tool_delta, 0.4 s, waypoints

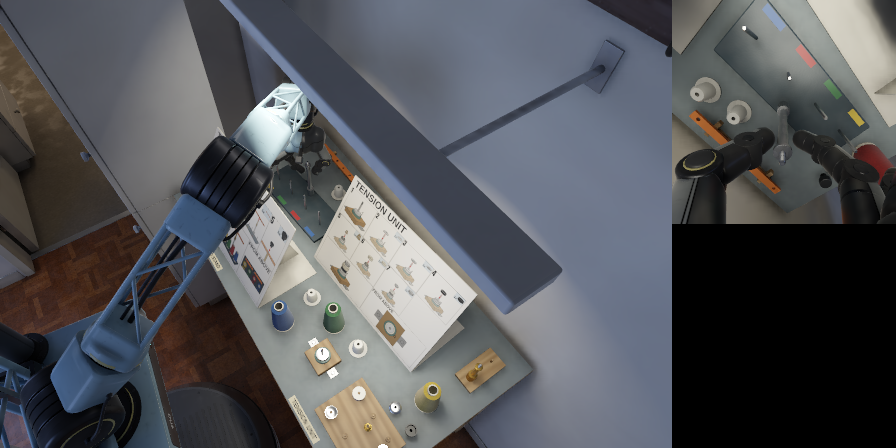R -103 1024 883, 0 100 0, -99 0 15, 19, tips 0 -22 176, 30 124 157, 0 20 178, -30 122 159. Base. Camera 1982, -2 83 55, 100 2 0

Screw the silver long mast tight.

R500500501499501487491t500503500i500500500m500495500r500502498 B500500500
